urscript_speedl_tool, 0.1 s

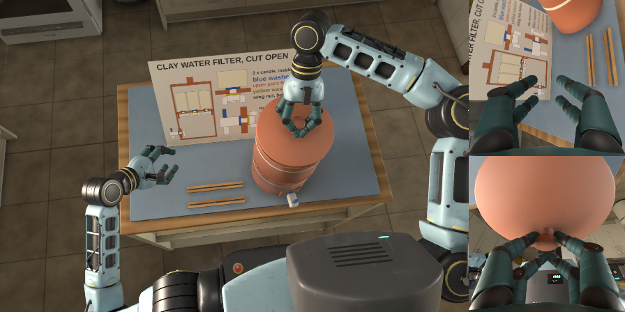R 144 746 322, 0 85 -53, 100 -2 -2, 19, tips 19 -18 129, 19 17 130, -19 6 130, -19 -4 131. L -187 920 299, 51 66 55, 12 58 -80, 27, tips 19 22 131, 19 -22 131, -19 -22 131, -19 22 131. Base. Camera 1941, 0 95 32, 100 0 0

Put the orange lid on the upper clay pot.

speedl(in_tool([0.009, 0.005, 0.017, 0.00, 0.00, 0.00]), a=5) # right
rq_move(246) # right
set_thumb([0.000, 0.000, 0.000]) # right
set_index([0.000, 0.000, 0.000]) # right
set_middle([0.000, 0.000, 0.000]) # right
set_ring([0.000, 0.000, 0.000]) # right
speedl(in_tool([0.000, 0.000, 0.000, 0.00, 0.00, 0.00]), a=5) # left
rq_move(193) # left
set_thumb([0.000, 0.000, 0.000]) # left
set_index([0.000, 0.000, 0.000]) # left
set_middle([0.000, 0.000, 0.000]) # left
set_ring([0.000, 0.000, 0.000]) # left
set_base([0.000, 0.000, 0.00])
